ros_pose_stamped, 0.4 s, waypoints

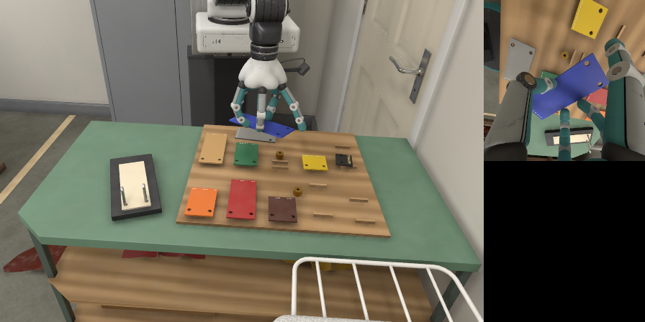R 562 28 120, 7 0 -100, 71 -70 5, 49, tips 0 -34 146, 95 -31 142, 18 27 145, -18 27 146, -90 -30 145. Base. Camera 1319 -119 540, -81 12 -57, 12 99 3
pose: {position: {x: 0.5625, y: 0.0280, z: 0.1202}, orientation: {x: 0.922, y: 0.385, z: 0.032, w: 0.014}}
gripper: {position: 0.0493}
thumb: {thumb_x: 0.0000, thumb_y: -0.0336, thumb_z: 0.1459}
index: {index_x: 0.0949, index_y: -0.0310, index_z: 0.1423}
middle: {middle_x: 0.0175, middle_y: 0.0266, middle_z: 0.1452}
ring: {ring_x: -0.0183, ring_y: 0.0268, ring_z: 0.1456}
little: {little_x: -0.0901, little_y: -0.0297, little_z: 0.1447}
base: {forward: 0.0000, left: 0.0000, turn_left: 0.000}

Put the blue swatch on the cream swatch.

pose: {position: {x: 0.5976, y: -0.0795, z: 0.1193}, orientation: {x: 0.964, y: 0.264, z: 0.018, w: 0.010}}
gripper: {position: 0.0343}
thumb: {thumb_x: 0.0000, thumb_y: -0.0273, thumb_z: 0.1438}
index: {index_x: 0.0913, index_y: -0.0291, index_z: 0.1441}
middle: {middle_x: 0.0163, middle_y: 0.0226, middle_z: 0.1437}
ring: {ring_x: -0.0169, ring_y: 0.0224, ring_z: 0.1439}
little: {little_x: -0.0898, little_y: -0.0297, little_z: 0.1450}
